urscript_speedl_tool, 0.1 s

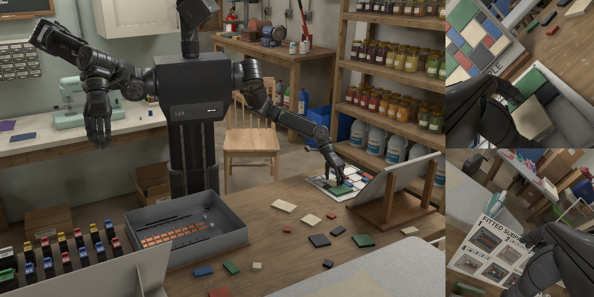R -308 376 944, 0 100 0, 22 0 -98, 81, tips 13 -10 103, 18 89 104, 3 90 105, -11 90 102, -24 88 86. L 440 809 1464, 5 99 -11, -43 12 90, 62, tips 13 0 104, 19 -75 106, 5 -75 106, -8 -35 47, -18 -35 42. Base. Camera 837, -1 41 91, 100 3 0

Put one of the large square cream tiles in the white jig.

speedl(in_tool([0.000, 0.000, 0.000, 0.00, 0.00, 0.00]), a=5) # right
rq_move(0) # right
set_thumb([0.000, 0.000, 0.000]) # right
set_index([0.000, 0.000, 0.000]) # right
set_middle([0.000, 0.000, 0.000]) # right
set_ring([0.000, 0.000, 0.000]) # right
set_little([0.000, 0.000, 0.000]) # right
speedl(in_tool([0.006, -0.014, -0.048, 0.00, 0.00, 0.00]), a=5) # left
rq_move(52) # left
set_thumb([0.000, 0.000, 0.000]) # left
set_index([0.000, 0.000, 0.000]) # left
set_middle([0.000, 0.000, 0.000]) # left
set_ring([0.000, 0.000, 0.000]) # left
set_little([0.000, 0.000, 0.000]) # left
set_base([0.000, 0.000, 0.00])
